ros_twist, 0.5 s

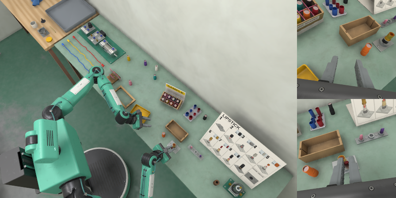R 640 -186 105, 78 13 -61, 15 -99 -2, 10. L 589 36 103, 72 -29 -63, -38 -93 0, 36. Base. Camera 443 -468 1490, 14 43 -89, 90 -43 -7

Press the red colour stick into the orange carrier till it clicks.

right_twist: {linear: {x: -0.014, y: 0.024, z: -0.013}, angular: {x: 0.00, y: 0.00, z: -0.02}}
right_gripper: {position: 0.008}
left_twist: {linear: {x: 0.000, y: -0.001, z: 0.000}, angular: {x: 0.00, y: 0.00, z: 0.00}}
left_gripper: {position: 0.036}
cmd_vel: {linear: {x: 0.000, y: 0.000}, angular: {z: 0.000}}
